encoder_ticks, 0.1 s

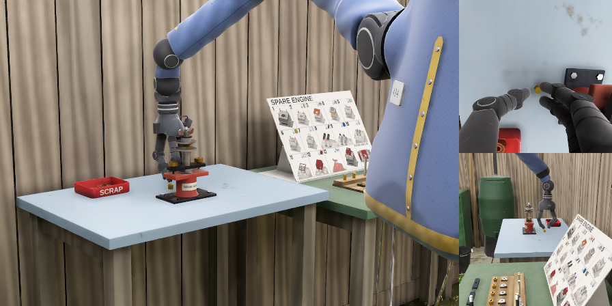R joints -7 115 -39 89 -45 27 -24, 422 -948 846, -2 3 -100, -44 90 4, 17, tips 0 -21 177, 15 19 178, -15 19 178. Torso joints 648. Base. Camera 773 1176 1322, -24 -95 -19, -97 24 1
1974,3351,1604,3056,1533,2354,1770,17,0,-21,177,15,19,178,-15,19,178,648,0,0,2048

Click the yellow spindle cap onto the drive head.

1970,3346,1607,3055,1533,2350,1770,17,0,-21,177,15,19,178,-15,19,178,648,0,0,2048
